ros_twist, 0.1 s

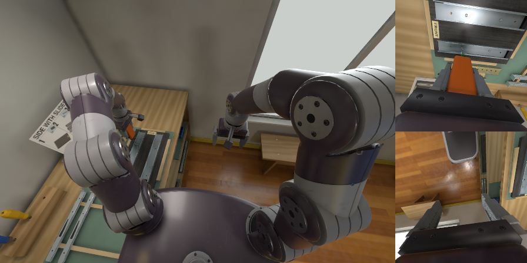R 343 -62 333, 0 0 -100, 0 100 0, 94. L 417 434 200, 1 14 -99, -100 7 0, 46. Base. Camera 9 9 888, 55 8 -83, 15 -99 0

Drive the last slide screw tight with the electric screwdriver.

right_twist: {linear: {x: 0.000, y: 0.000, z: 0.000}, angular: {x: 0.00, y: 0.00, z: 0.00}}
right_gripper: {position: 0.094}
left_twist: {linear: {x: 0.000, y: 0.000, z: 0.000}, angular: {x: 0.00, y: 0.00, z: 0.00}}
left_gripper: {position: 0.040}
cmd_vel: {linear: {x: 0.000, y: 0.000}, angular: {z: 0.00}}
